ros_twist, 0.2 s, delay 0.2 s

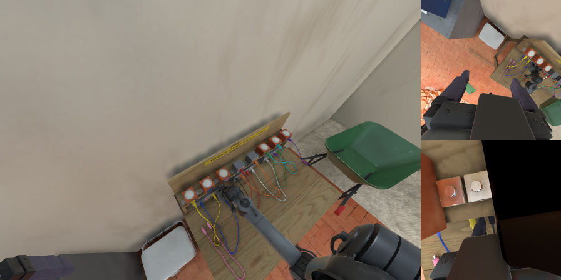R 411 -261 59, 38 -2 -93, -4 -100 0, 25. L 321 210 653, 0 0 -100, 38 -92 0, 94. Base. Camera 221 -44 955, 50 -36 -79, -58 -81 0

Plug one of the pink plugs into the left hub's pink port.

right_twist: {linear: {x: -0.052, y: 0.010, z: 0.075}, angular: {x: 0.00, y: 0.00, z: 0.00}}
right_gripper: {position: 0.025}
left_twist: {linear: {x: 0.000, y: 0.000, z: 0.000}, angular: {x: 0.00, y: 0.00, z: 0.00}}
left_gripper: {position: 0.094}
cmd_vel: {linear: {x: 0.000, y: 0.000}, angular: {z: 0.00}}
